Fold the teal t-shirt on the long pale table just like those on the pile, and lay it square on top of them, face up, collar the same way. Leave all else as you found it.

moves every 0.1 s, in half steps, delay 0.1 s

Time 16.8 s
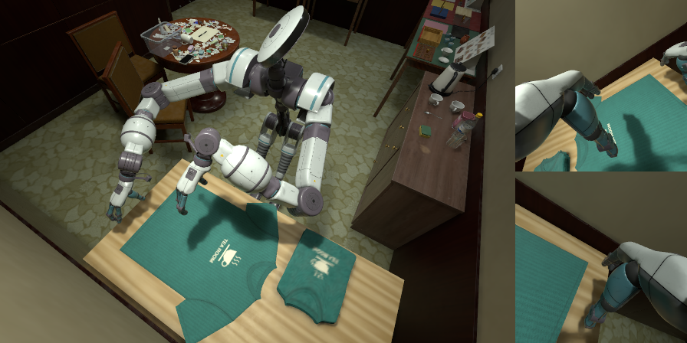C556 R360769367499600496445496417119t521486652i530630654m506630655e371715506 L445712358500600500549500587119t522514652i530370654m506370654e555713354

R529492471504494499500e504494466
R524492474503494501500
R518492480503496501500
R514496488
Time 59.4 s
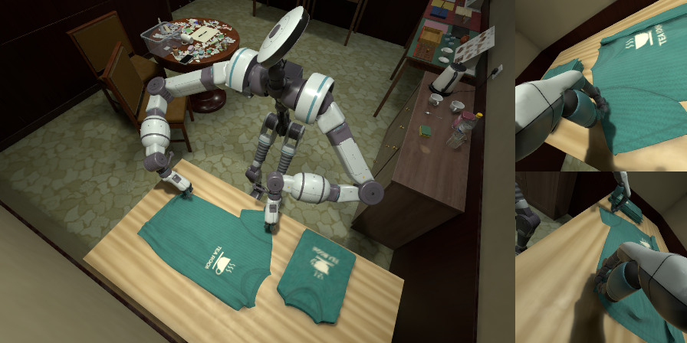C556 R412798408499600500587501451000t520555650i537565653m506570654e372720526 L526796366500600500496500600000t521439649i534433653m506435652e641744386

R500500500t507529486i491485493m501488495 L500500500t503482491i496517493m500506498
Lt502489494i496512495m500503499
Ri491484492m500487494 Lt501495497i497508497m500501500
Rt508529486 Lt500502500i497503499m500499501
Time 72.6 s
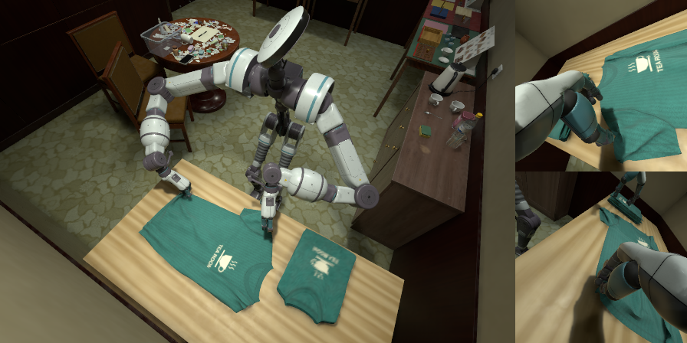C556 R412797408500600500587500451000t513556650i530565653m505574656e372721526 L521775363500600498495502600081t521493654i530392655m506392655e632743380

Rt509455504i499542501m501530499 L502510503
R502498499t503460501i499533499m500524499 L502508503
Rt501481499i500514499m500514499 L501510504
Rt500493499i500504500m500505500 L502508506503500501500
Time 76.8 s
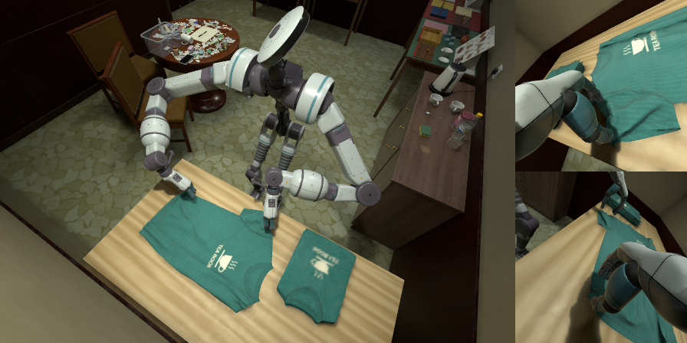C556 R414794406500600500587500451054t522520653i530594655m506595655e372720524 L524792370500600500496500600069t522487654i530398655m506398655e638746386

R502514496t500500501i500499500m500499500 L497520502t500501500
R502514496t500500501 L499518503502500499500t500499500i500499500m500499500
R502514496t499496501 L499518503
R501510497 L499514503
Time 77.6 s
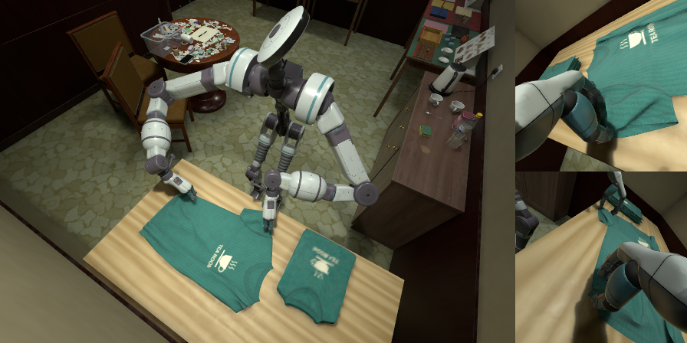C556 R415798405500600501587500451046t521525653i530591655m506592654e373723522 L524798372501600501496499600067t522486654i530398655m506399655e638749388

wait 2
R500504500 L500504500
R500506500 L500506500
R500508500 L500508500
R500506500 L500506500
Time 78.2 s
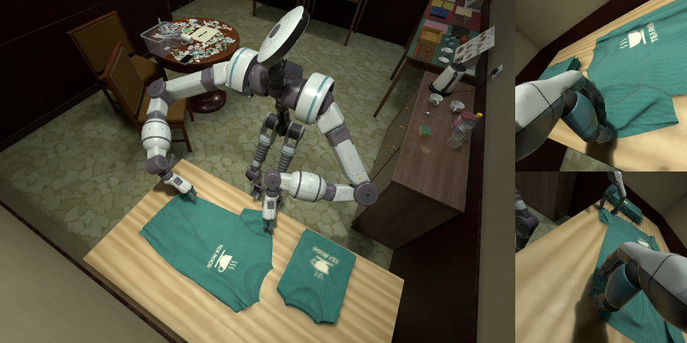C556 R415799405500600501587500451046t521525653i530591655m506592654e373723522 L524799372501600501496499600067t522486654i530398655m506399655e638749388

R500508500 L500508500
R500508500
Rm499500500
Lt500500499i500501500
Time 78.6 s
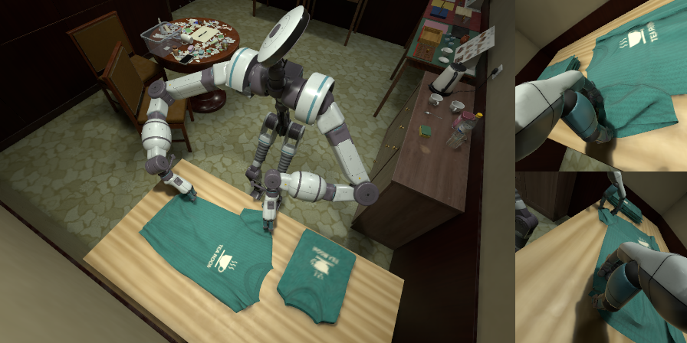C556 R415799405501600500587499451046t521525653i530591654m506591654e373723522 L524799372500600501496499600067t521485654i530398655m506399655e638749388

hold
Rm500500501
hold
Rt500502500i500499500m500499500 Lt500497501i500503500m500503500
Rt500505500i500497500 Lt500494501m500502500
R498508501t501511498i500494499m500497499 Lt501486499i500508499m500504499
Rt501514497i500491498m500496499 Lt501480498i500512499m500506499
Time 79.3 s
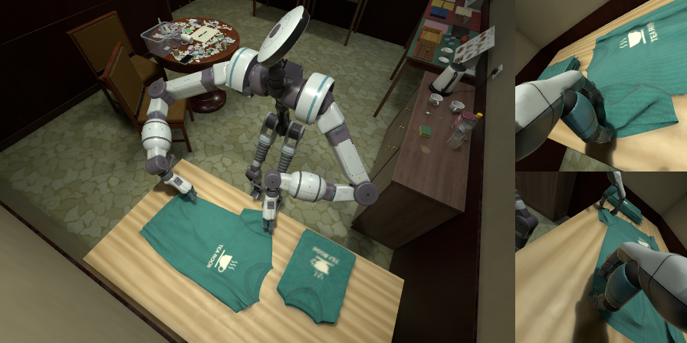C556 R415799405501600500587499451044t521526653i530590654m505590654e373723522 L524799372500600501496499600065t521485653i530400655m506400655e638749388

Rt501513497i500491498m501495499 Lt502476496i500515498m500508498
Ri500494499 Lt501482497i500512498m500508499
Rt500506499i500494500m500496500 Lt501491499m500507500
R498506501t500503500i500496500 L499504498t500499501i500501501
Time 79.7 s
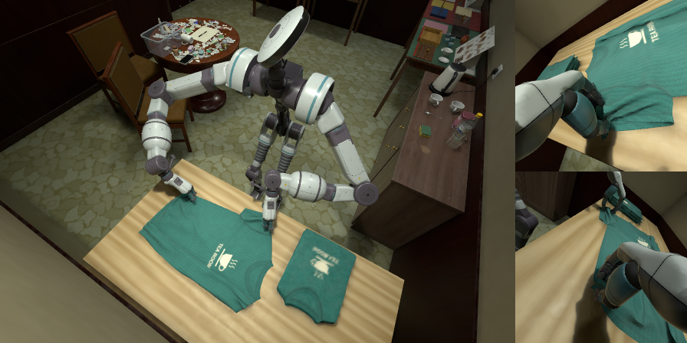C556 R415800405501600500587499451023t523541650i530582653m506585653e373723522 L524799372500600501496499600033t522464651i530414653m506408653e638749388

R498508501t500501501 L499506498t500503501
Rt499497502i500499501m500499501 Lt500504501m500502500
Rt499496502i500500501
Rt499495501i500501501 L500506500500500500500t500504502i500498501m500501501
Rt500497501m500499501
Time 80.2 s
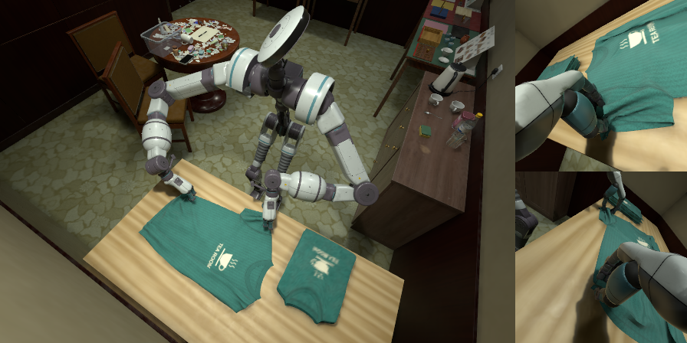C556 R415800405501600500587499451019t522541651i530579653m506583653e373723522 L524799372500600500496500600029t522464651i530416654m506413654e638749388

Rt500496501i500502501m500500501 L500508500t500506502i500496501m500499501
R498508501t500495501i500505501m500502501 Lt500509501i500494500m500496500
Rt500494501i500506501 L500508500t500511501i500493500m500495500
Rt500494501m500503501 Lt500511501i500494501
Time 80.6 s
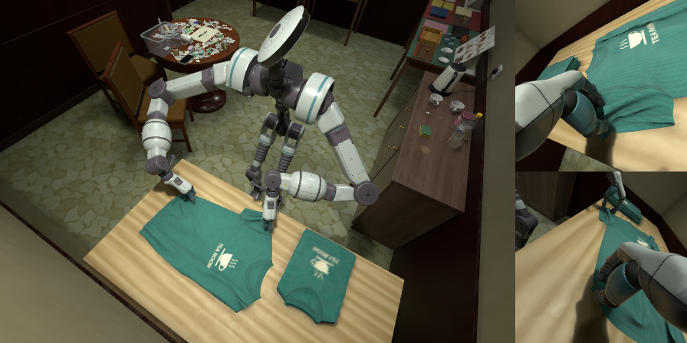C556 R415799405501600500587499451025t522536653i530580654m506582654e373723522 L524799372500600501496499600035t521467652i530413654m506411654e638749388

Ri500506501 L502506499t500510501i500495501
Rt500496500m500503501 Lt500510501
R500508500i501505501 Li500497500
Rt500499500i501503501m500501501 L500508500t500501500i500501500m500502500
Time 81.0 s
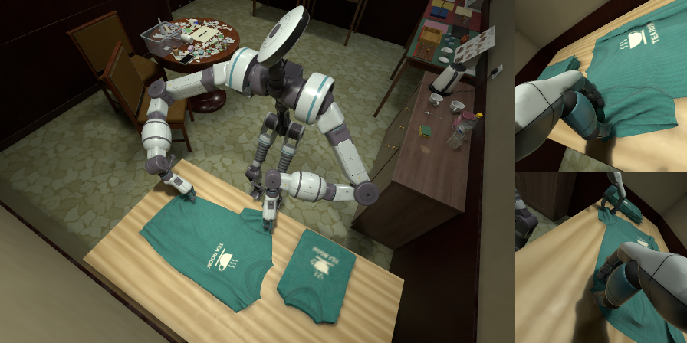C556 R415799405501600500587499451032t521531653i529583654m506584654e373723522 L524799372500600501496499600047t522476653i530408655m506408655e638749388

Rt500503500i500502501 Lt500494500i500503500
R501506502t500509499i500498500m500499500 Lt501487498i500508499m500503499
Rt501513497i500494498m500497499 Lt501481497i500512498m500505499
R500508500t501517495i500490497m500495498 L501506497t502476495i500515497m500507498
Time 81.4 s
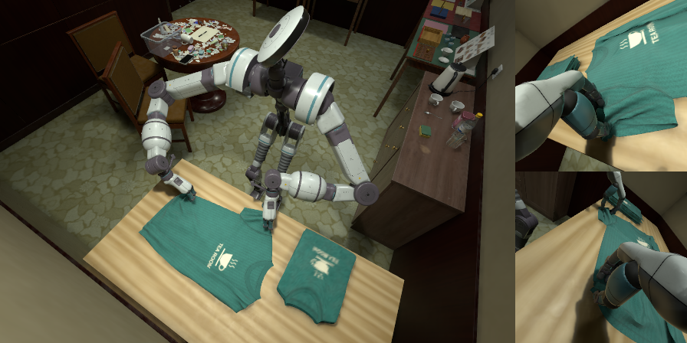C556 R415799405501600500587499451027t521535653i530582654m506583654e373723522 L524799372500600501496499600038t522470652i530413654m506411654e638749388

Rt501512497m500495499 Lm500507499
R498506501i500495499 Lt501491498i500506499
R498506501t500501500 L500504500t500501501i500500501
Rt500499501i500500501 L500506500t499505502i500498501m500501501
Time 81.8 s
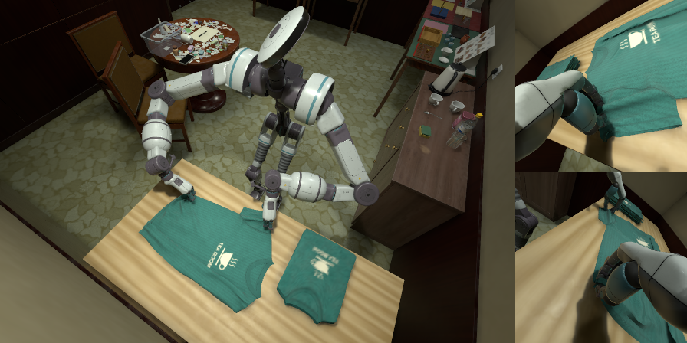C556 R415800405500600500587500451008t522548650i530574652m506578653e373723522 L524800371500600501496499600011t523453649i530424652m506418653e638749389

R498508501t500496502i500501501m500500501 Lt499506502i500497501
Rt500495502i500503501 Lt499505502i500497501
Rt500495502i500503501 L500508500t499505502
R498510501 Lt499505502
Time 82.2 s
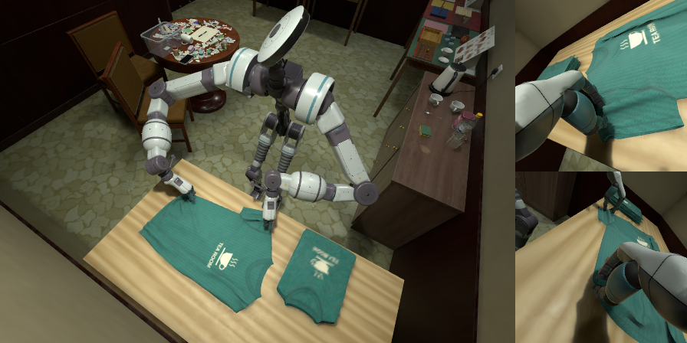C556 R415800405501600500587500451012t522544651i530575653m506578653e373723522 L524799371500600500496500600016t522457651i530423653m506419654e638749389

Rt499496501 Lt499507502i500496502m500499501
Rt499495501i500504502m500501501 Lt499510502i500494502m500497501
R498508501t499494501i500505502 L500508500t499511502i500493502m500496501
Rt500494501m500502501 Lt500511501i500492501
Rt500495501i500506502 L500508500t500510501i500492501
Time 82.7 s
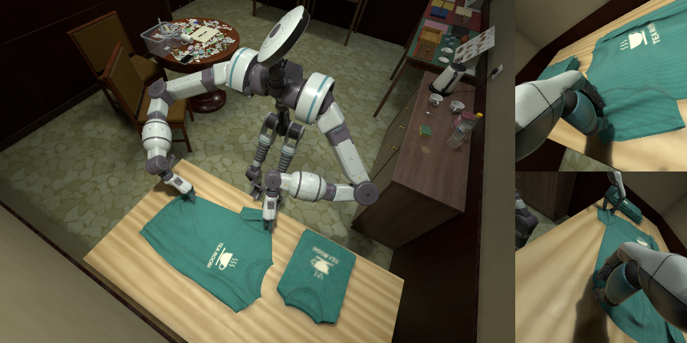C556 R415800405500600500587500451017t521540653i530575653m506579653e373723522 L524799372500600500496500600023t521462652i530421654m506417654e638749389

Ri500506502m500501502 Lt500509501i500493501m499498500
Ri500507502m500501502 Lt500507501i500494501
R500508500t500501500i500503501m500499501 Lt500500501i500500501m500502500
Rt500505499i500499500 L500506500t500494499i500503499m500503499
